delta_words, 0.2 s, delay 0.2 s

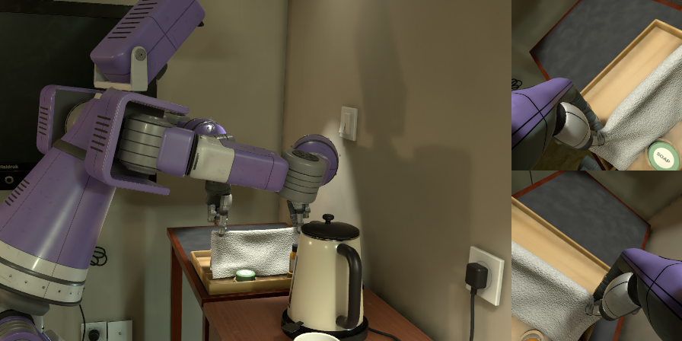R 130 417 1465, 9 96 -27, -28 29 92, 0, tips 17 39 125, 16 55 126, 7 45 63, -10 43 56. L -70 416 1406, 4 92 -39, 10 -40 -91, 0, tips 12 -40 125, 17 -56 126, 7 -45 63, -10 -43 56. Base. Camera 531, 1 18 98, 100 -4 0

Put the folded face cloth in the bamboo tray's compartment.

R left 18 down 41 away 60 tipaway 3 cw 1 tipleft 1t501524490i505476489m500499500r500499501 L left 18 down 41 away 60 tipaway 9 ccw 2 tipleft 1 open 1t505479492i503522490m500501500r500500500 B500500500
